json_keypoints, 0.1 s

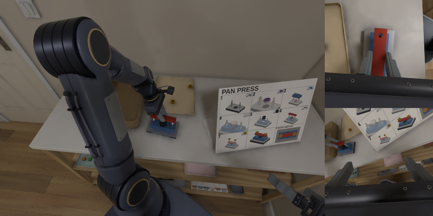R 306 -149 255, 52 56 -64, 42 -82 -38, 110. L 369 307 102, 14 -34 -93, -92 -38 0, 25. Base. Head 38 51. Camera 31 47 686, 50 39 -78, 62 -79 0
{"right": {"points": [243.1, -216.6, 332.4, 278.5, -95.5, 280.4, 332.9, -202.6, 230.6]}, "left": {"points": [352.2, 348.3, 213.6, 348.2, 298.3, 102.3, 390.2, 315.7, 102.2]}, "base": [0.0, 0.0, 0.000], "head": [0.665, 0.887]}

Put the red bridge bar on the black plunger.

{"right": {"points": [243.2, -216.7, 332.3, 278.5, -95.5, 280.3, 333.0, -202.5, 230.5]}, "left": {"points": [352.0, 348.0, 205.8, 351.3, 299.4, 94.5, 386.7, 314.0, 94.4]}, "head": [0.662, 0.887]}
